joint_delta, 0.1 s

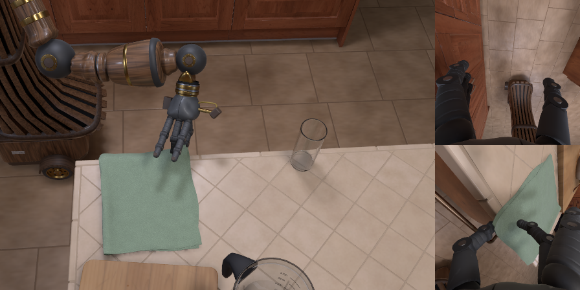R joints 19 38 80 -8 -103 101, 493 -666 906, -16 -66 -73, -39 -64 66, 34, tips 0 -27 145, 23 99 133, 0 24 146, -23 99 132. L joints 51 0 60 0 -111 90, 699 238 952, 0 0 -100, 0 -100 0, 126, tips 0 76 145, 23 -74 147, 0 -74 147, -23 -74 147. Torso joints 778. Camera 449 -1380 2036, 11 54 -84, 99 -10 6

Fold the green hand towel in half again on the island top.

R503500502499495498489t500506500i500504497m500494500r500503498 L498500503500498500500
